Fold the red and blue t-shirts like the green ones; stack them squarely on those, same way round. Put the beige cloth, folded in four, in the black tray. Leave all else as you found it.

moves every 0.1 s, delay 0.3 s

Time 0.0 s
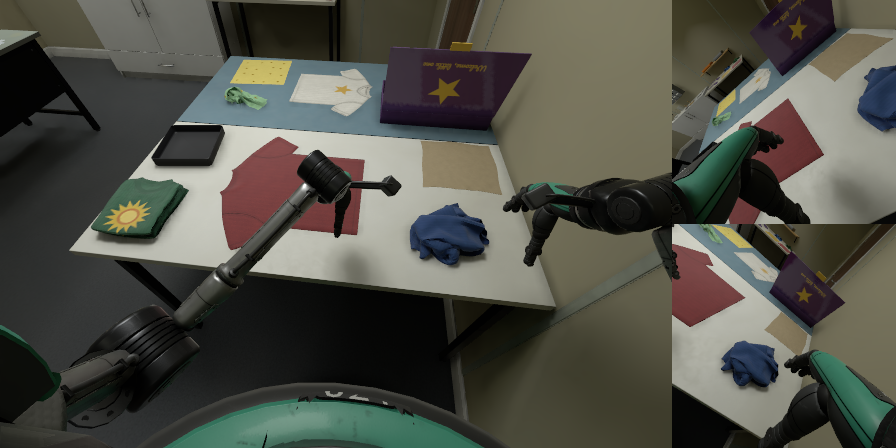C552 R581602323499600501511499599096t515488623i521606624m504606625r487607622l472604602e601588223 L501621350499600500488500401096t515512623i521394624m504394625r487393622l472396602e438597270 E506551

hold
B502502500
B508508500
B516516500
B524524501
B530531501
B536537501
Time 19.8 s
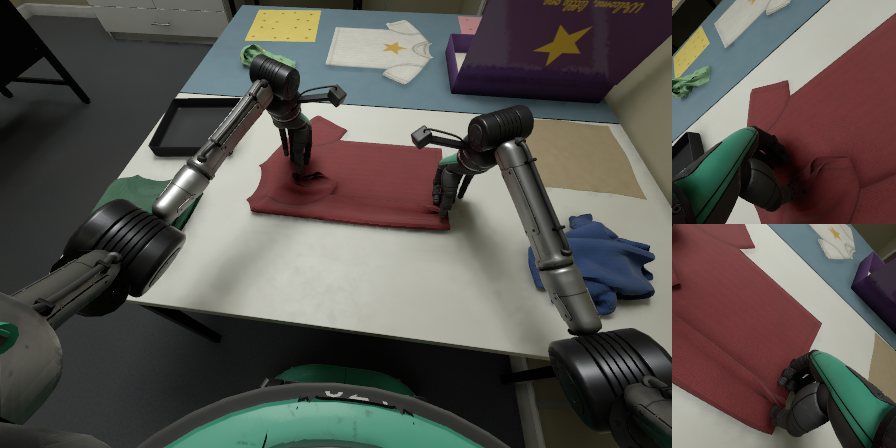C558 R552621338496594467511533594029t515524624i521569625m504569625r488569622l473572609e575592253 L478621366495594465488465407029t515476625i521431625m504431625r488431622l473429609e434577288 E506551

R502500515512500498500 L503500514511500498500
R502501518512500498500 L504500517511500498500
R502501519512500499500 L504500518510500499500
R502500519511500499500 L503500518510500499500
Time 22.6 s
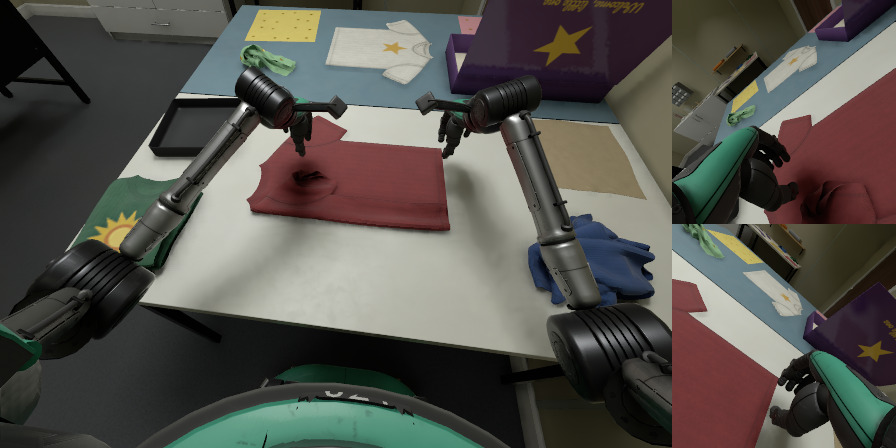C558 R556606365500600509512491599029t515524624i521569625m504569625r488569622l473572609e575588259 L480608366500600507488507401029t515476625i521431625m504431625r488431622l473429609e423584278 E506551

L496515467
L496519468
L497521476
L498520486
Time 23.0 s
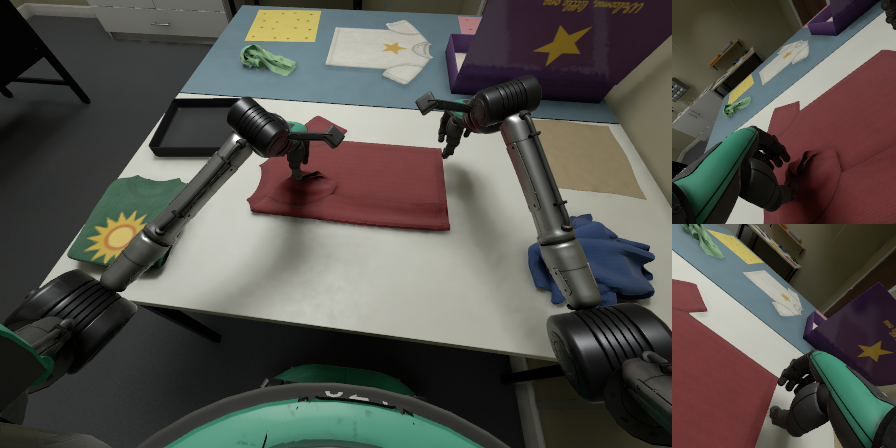C558 R556606365500600509512491599029t515524624i521569625m504569625r488569622l473572609e575588259 L478612352500600504488504401029t515476625i521431625m504431625r488431622l473429609e418588269 E506551

L500520498
L501518506
L502511512
L502504516e505497512
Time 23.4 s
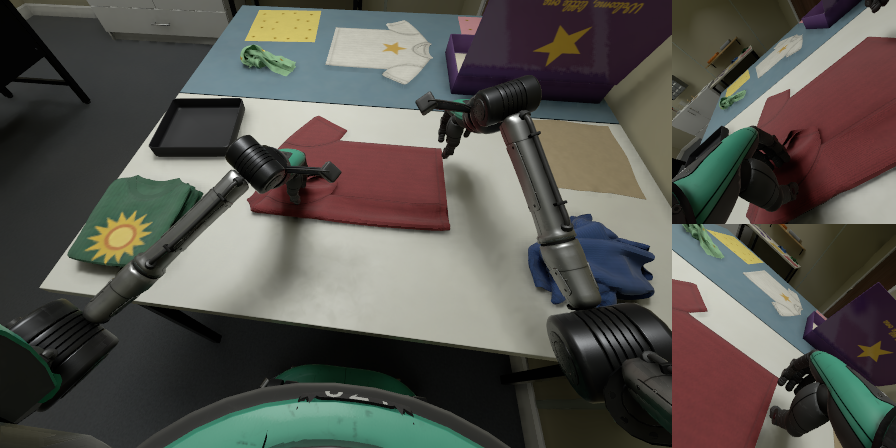C558 R556606365500600509512491599029t515524624i521569625m504569625r488569622l473572609e575588260 L477621344500600504488504401029t515476625i521431625m504431625r488431622l473429609e413591260 E506551

L503500519
L503499521
L504499522t500499499
L504500524
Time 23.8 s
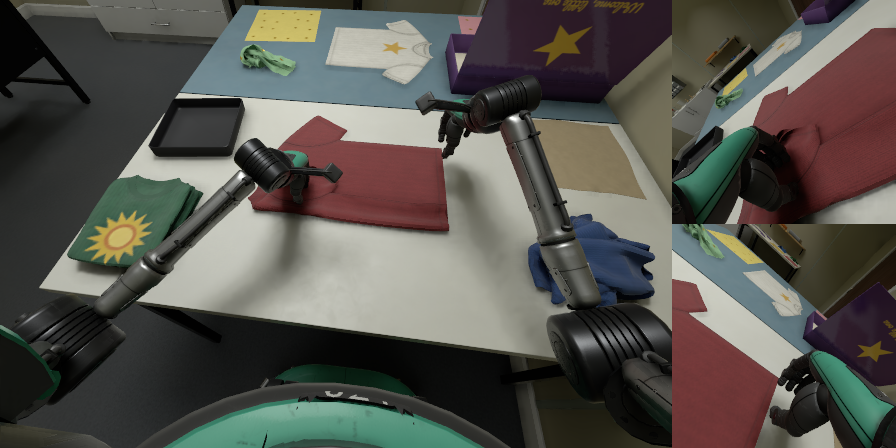C558 R556606365501600509512491599029t515524624i521569625m504569625r488569622l473572609e575588260 L478624350500600503488503401029t515476625i521431625m504431625r488431622l473429609e416590264 E506551

L504500524
L503499525
L503499525
L503500526
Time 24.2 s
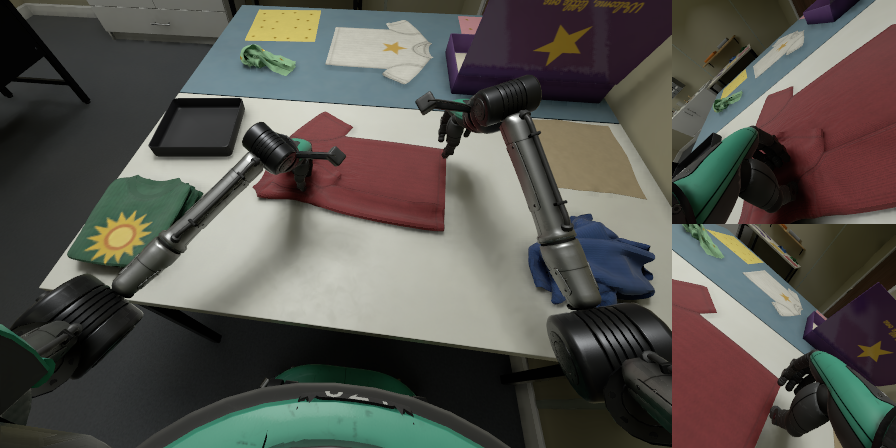C558 R556606365501600509512491599029t515524624i521569625m504569625r488569622l473572609e575588259 L479624358500600503488503401029t515475624i521431625m504431625r488431622l473429609e419589268 E506551

L504500525
L503499523
L503499521t500500501
L502500519
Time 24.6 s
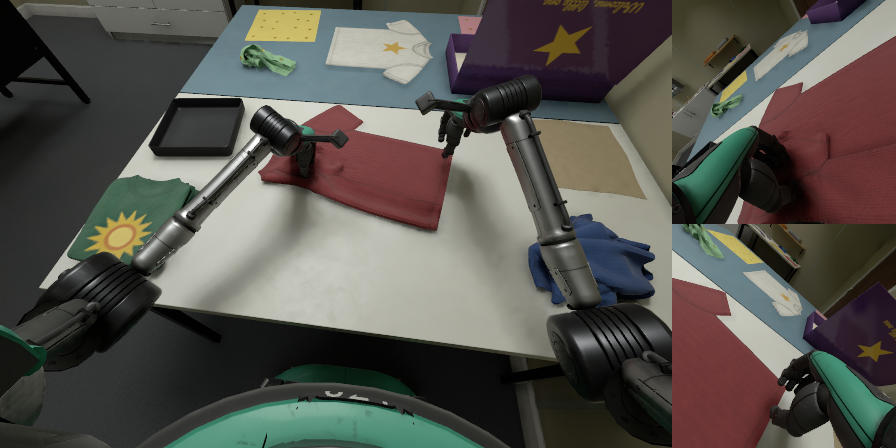C558 R556606365501600509512491599029t515524624i521569625m504569625r488569622l473572609e575588259 L481624369500600503488503401029t515475624i521431625m504431625r488431622l473429609e425587275 E506551

L502500516
L502499513
L501499510
L501498508
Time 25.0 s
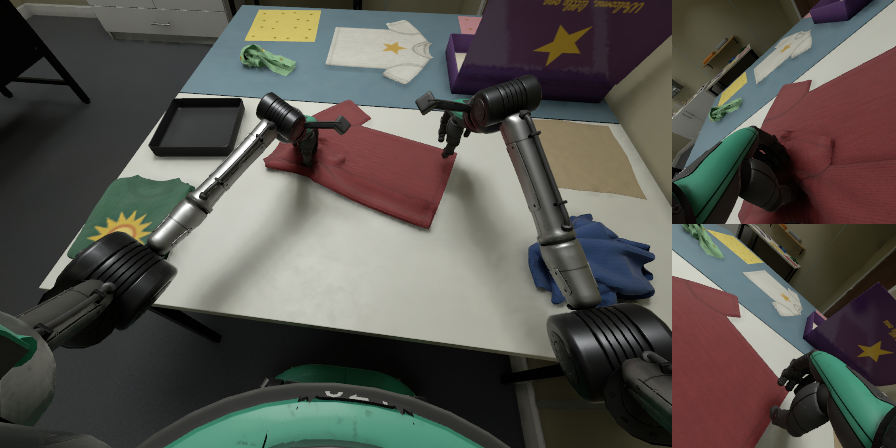C558 R556606365501600509512491599029t515524624i521569625m504569625r488569622l473572609e575588259 L482624378500600503488503401029t515476625i521431625m504431625r488431622l473429609e431583281 E506551

L501495506t501500499
L500490505
L499485503
L500480503
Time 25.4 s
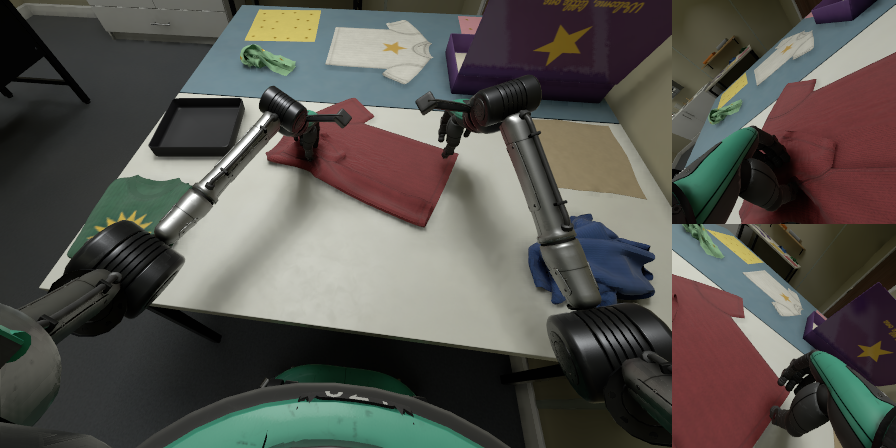C558 R556606365501600509512491599029t515524624i521569625m504569625r488569622l473572609e575588259 L482623381500600503488503401029t515475625i521431625m504431625r488431622l473429609e433582284 E506551

L500478503
L500477502
L499478501t499500500
L499479501
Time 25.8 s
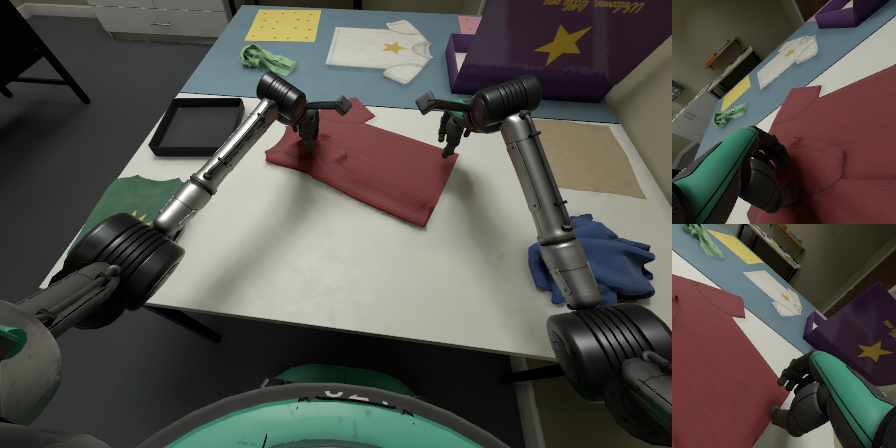C558 R556606365501600509512491599029t515524624i521569625m504569625r488569622l473572609e575588259 L482618382500600503488503401029t516475624i521431625m504431625r488431622l473429609e433580285 E506551

L499481501
L500484500
L500491500
L500496500
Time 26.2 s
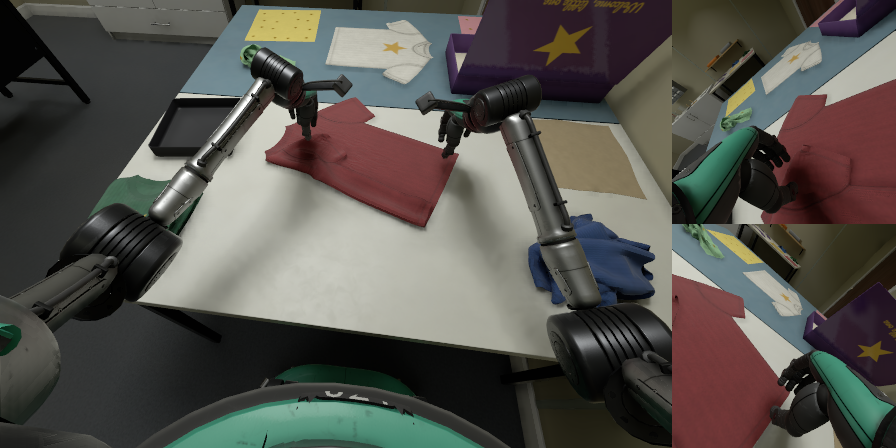C558 R556606365500600509512491599029t515524624i521569625m504569625r488569622l473572609e575588259 L482609383500600504488504401029t515475624i521431625m504431625r488431622l473429609e433578287 E506551

hold
hold
R496500492500502500500 L496500500500502500500
R492500485500504500500 L493500501500504500500
R488501479499505500500 L490501501500506500500
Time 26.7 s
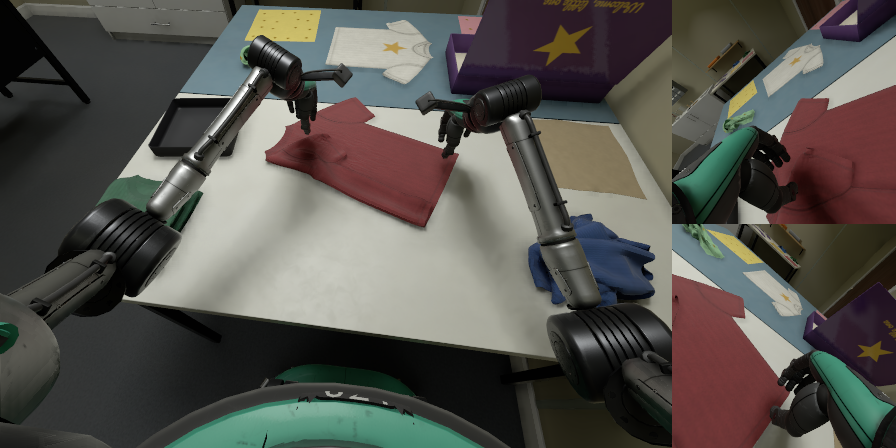C558 R556606365500600509512491599029t515524624i521569625m504569625r488569622l473572609e575588259 L482606383500600503488503401029t515475624i521431625m504431625r488431622l473429609e433577288 E506551

R487501477499506500500 L489502501500507500500
R486503475499507500500 L488505501500507500500
R486504475499508500500 L488506501500508500500
R486506475498509501500 L487508501500508500500
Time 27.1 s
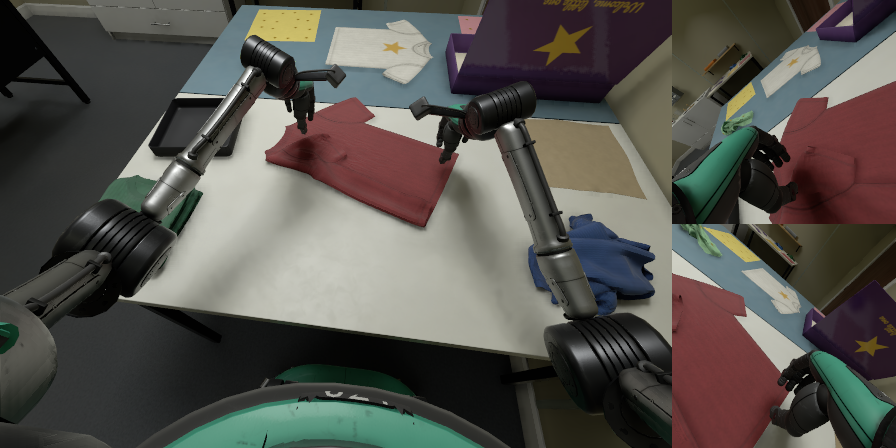C558 R553606361501600508516492598029t515524624i521569625m504569625r488569622l473572609e574590256 L480606384500600503483503401029t515475624i521431625m504431625r488431622l473429609e431577288 E506551

R486508475498510501500 L487510501500509500500
R487510477498510500500 L488512501500509500500
R487510479498509500500e494506489 L489513501500509500500
R489511482498509500500e500503493 L491514501500509500500
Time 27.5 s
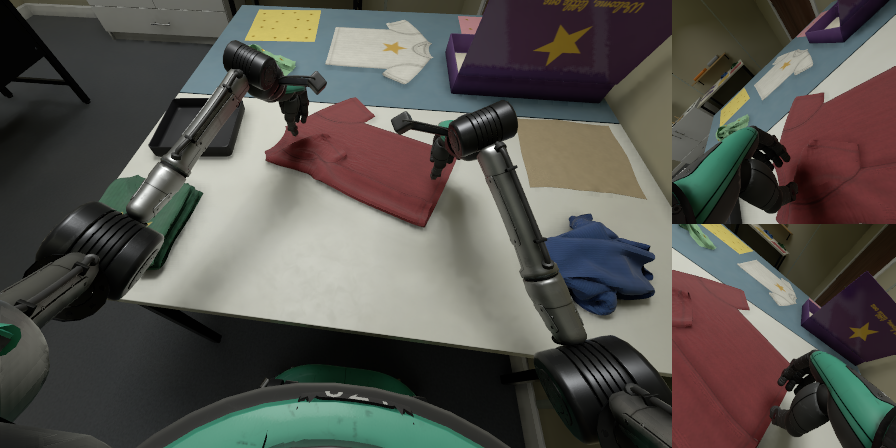C558 R548608350501600507527493596029t515524624i521569625m504569625r488569622l473572609e571594250 L475608384500600503473503404029t515475624i521431625m504431625r488431622l473429609e427577287 E506551

R491513485498509500500e505500496 L492514501500509500500
R492513488499508500500e502501496 L493514501500508500500
R494513491499506501500 L493513501500507500500
R494516493499503501500 L495515500
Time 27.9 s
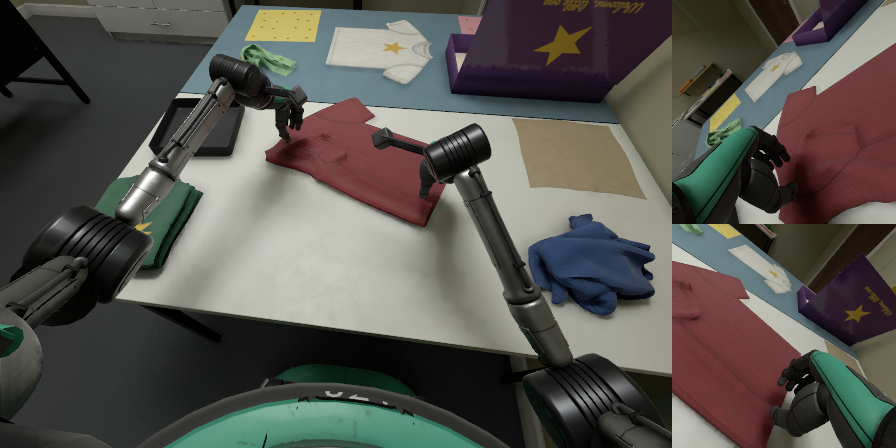C558 R542613341501600504541496591029t515524624i521569625m504569625r488569622l473572609e569597245 L470614385501600503459503409029t515475624i521431625m504431625r488431622l473429609e424577286 E506551

R496518495 L496515500500502500500
R497519496 L498515500
R498516497 L498513500
R499510498 L499508500
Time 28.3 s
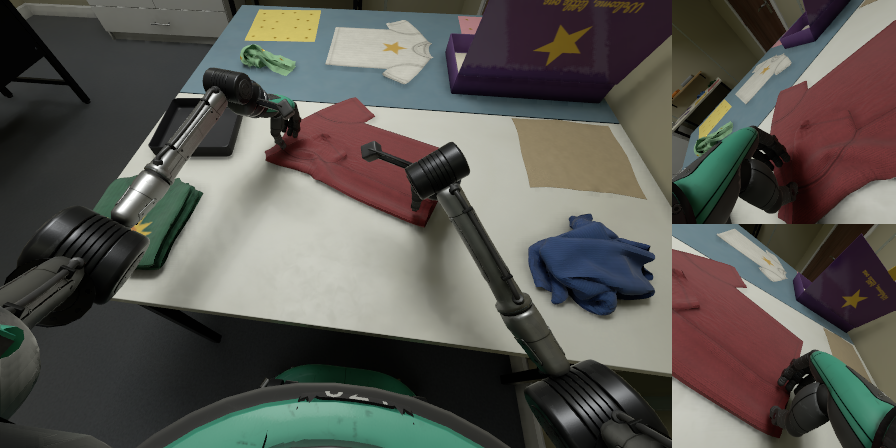C558 R540618338501600503548497588029t515524624i521569625m504569625r488569622l473572609e568598243 L468619385501600502452503412029t515475624i521431625m504431625r488431622l473429609e423577285 E506551

hold
hold
Lt500500501
hold
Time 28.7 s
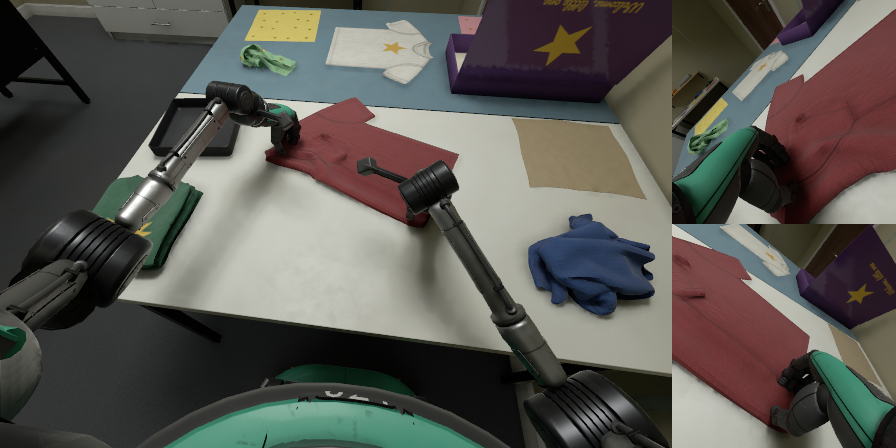C558 R539624337501600503548497588029t515525624i521569625m504569625r488569622l473572609e568599241 L467625385501600502451503413029t515475624i521431625m504431625r488431622l473429609e424578285 E506551

R500502499t500499501 L499501498
R501502496500499500500m501500501 L498502493500499500500
R501502494500498499500t500498501 L497502489500498500500t501501500e488505490
R501502492500497499500 L497502486500497500500
R501503491500497500500i500501501m500499500 L496502484500497500500
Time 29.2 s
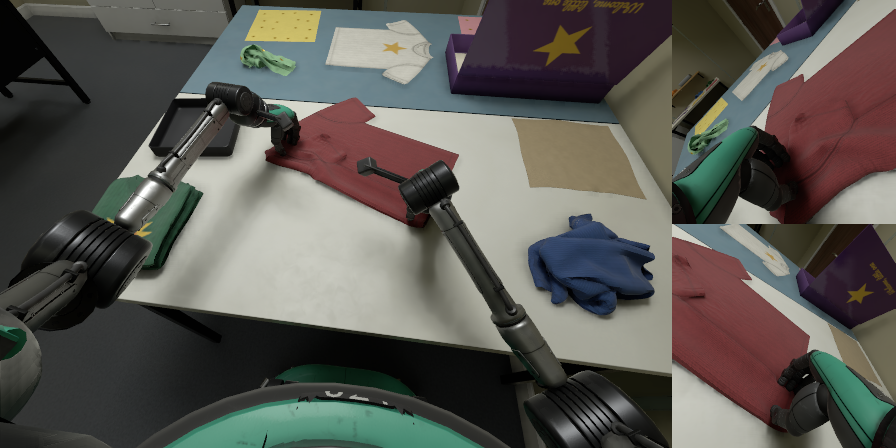C558 R539624336500600503548497588028t515526624i521569625m504569625r488569622l473572609e568599241 L467625385501600503452503413028t515474625i521431625m504431625r488431622l473429609e424578285 E506551

R502503490499496500500 L496501482500496500500t501503500
R502503490499496500500t499496500 L495501481500496500500
R502503489499496500500 L496502479500496500500
R503502489500496500500i500499499m499499499 L495502478499496500500t500503500
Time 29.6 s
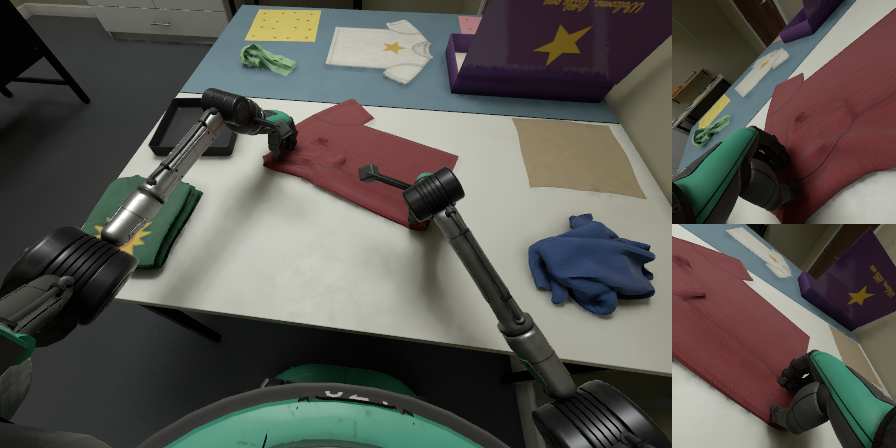C558 R539623333501600503544497590028t516526624i521570626m505569626r488569622l473572609e570599238 L465625378501600503456503410028t515474624i521431625m504431625r488431622l473429609e418581279 E506551

R503502488500496500500t499496500 L496501477499496500500
R503502488500495500500 L495501476500495500500t500503501
R503502488499495500500t499497501 L496502475500495500500
R503502488500495499500r500499500l500498500 L496502474500495500500
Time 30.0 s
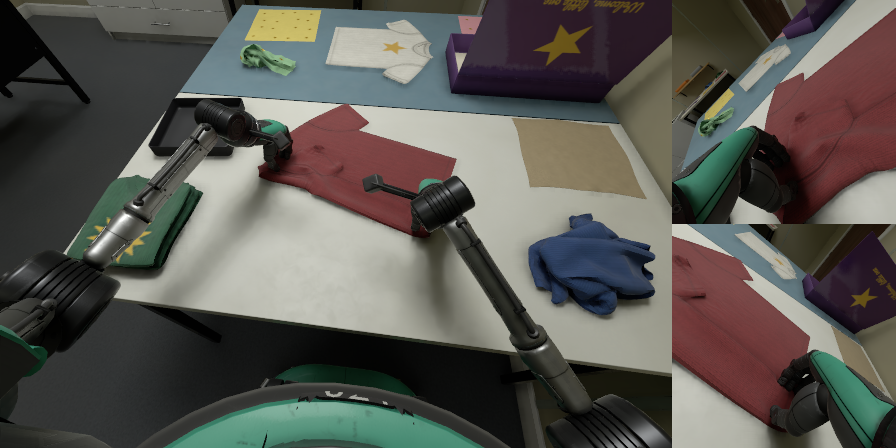C558 R540624330500600503540497592029t515525624i521569625m504569625r488569622l473572609e573599235 L463625371500600503460503408028t515475624i521431625m504431625r488431622l473429609e414583274 E506551

R503502487500495500500t500504500i500498500m500499500r500495500l500494500 L496502474499495500500t500503501
R503503487500494500500t500509498i500496499m500498499r500494500 L496502474499495500500
R504503488499495500500t500506499m500498500l500496500 L497502474499495500500
R504502488499495499500t499501500i500498500r500497500l500498500e514495490 L497502474500495500500
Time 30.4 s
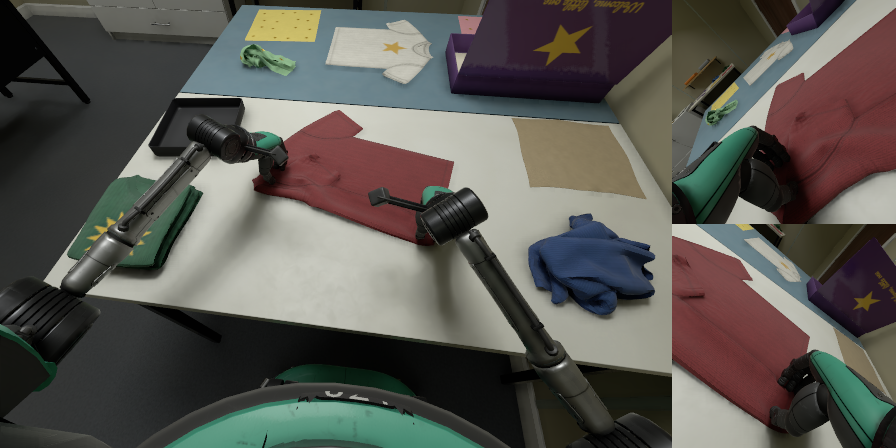C558 R541624324500600504533496594028t515526624i521568625m504568625r488568622l472569609e577599229 L461625360500600504467504406029t515475624i521431625m504431625r488431622l473429609e408586264 E506551

R504501489500495500500t499497501i500500501l500498500 L497502474500495500500
R503501489500495500500m500499500r500498500l500498500 L497502475499495500500
R503502489500495500500r500498500l500498500 L498502476499495500500
R503502489499495500500 L499502477500496500500
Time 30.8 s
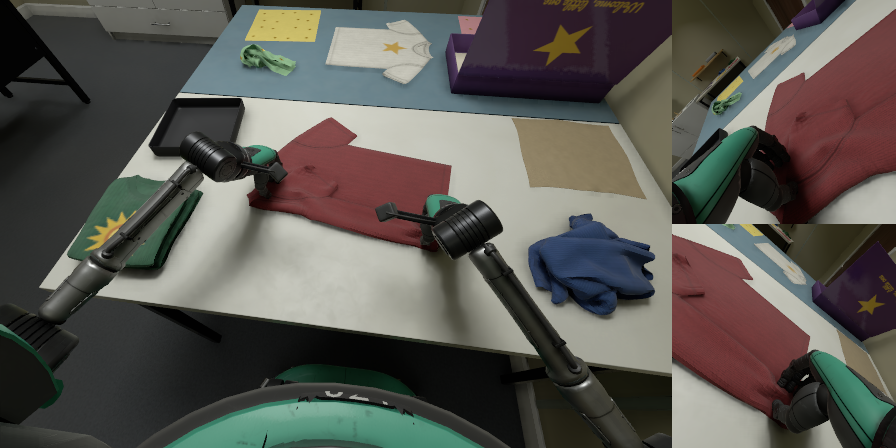C558 R542624320501600503527497596019t516532623i521565625m504567625r488563622l472565609e581598226 L460625351500600504473504404029t515475625i521431625m504431625r488431622l473429609e405587258 E506551

R504502490499495500500t499497501m500499500l500499500 L499502477500496500500t501503500
R503502491500496500500 L499502479499496500500
R503502492500496500500r500499500 L499502480499496500500
R503502492499496500500l500499500 L500502482500496500500
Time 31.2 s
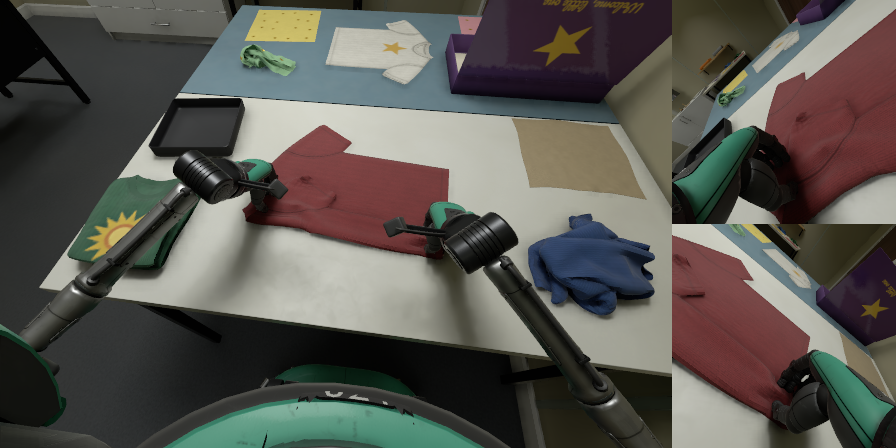C558 R543624316500600503519497598020t516531623i521566625m504566625r488561622l472563609e586595221 L459625340500600504480504402029t515475625i521431625m504431625r488431622l473429609e401587249 E506551

R503502493499497500500 L500502483500497500500t500503500
R503502493500497500500 L500502485500497500500
R502502494500497500500 L500502487500497500500
R502498495 L500497490
